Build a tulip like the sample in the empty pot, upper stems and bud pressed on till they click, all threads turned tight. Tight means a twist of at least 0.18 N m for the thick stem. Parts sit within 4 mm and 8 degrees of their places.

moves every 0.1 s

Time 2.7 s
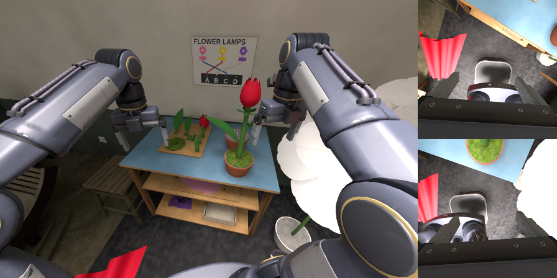C537 R547566331500600500598500519110e545534257 L449573332500600500598500519110e429539260 E489537

R500499499 L500499499
R500498499 L500498499
R500494499e500494500 L500494499e500494500
R500488499e500488499 L500488499e500488500
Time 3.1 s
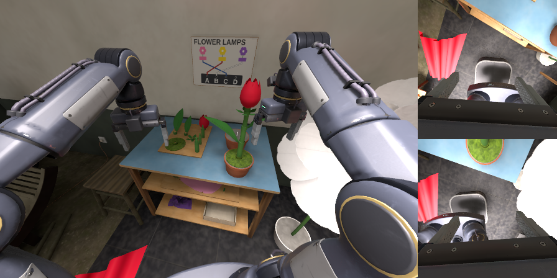C538 R547566331500600500598500519110e545535257 L449573332500600500598500519110e429540261 E489537

R500482499e500481499 L500481499e500481500
R500477498e500479500 L500477499e500479500
R500472499e499478502 L500473499e501478502
R500473499e499478502 L500473499e501478502
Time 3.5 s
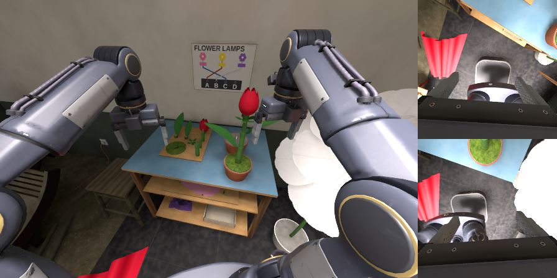C537 R547565331500600500598500519110e545535258 L449571332500600500598500520110e430540261 E489537

R500476499e500478501 L500475499e501478501
R500477498e500478500 L500476499e500478500
R500477499e500478500 L500477498e500478500
R500478499e500478500 L500479499e500478500
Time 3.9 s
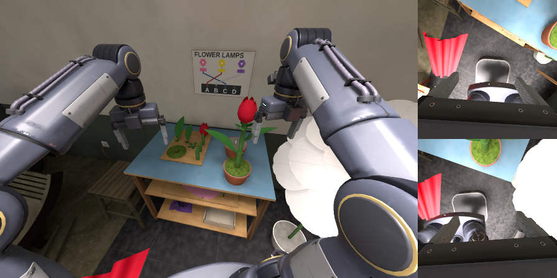C537 R547564331500600500598500519110e545535258 L449571332500600500598500519110e430540261 E489537

R500478499e500478500 L500479499e500478500
R500478498e500478500 L500478499e500478500
R500478498e500479500 L500478499e500479500
R500478499e500479500 L500477499e500479500
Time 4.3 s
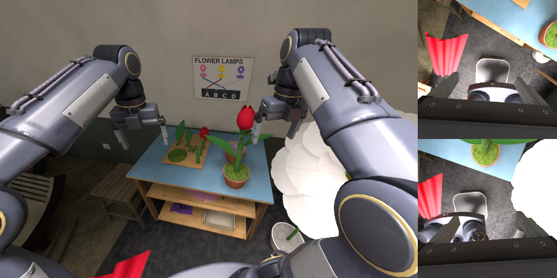C537 R547564331500600500598500519110e545535258 L449571332500600500598500519110e430540261 E489537

R500478499e500478500 L500478499e500478500
R500478499e499478500 L500478499e500478500
R500478499e499478500 L500478498e500478500
R500478499e500478500 L500478498e500478500
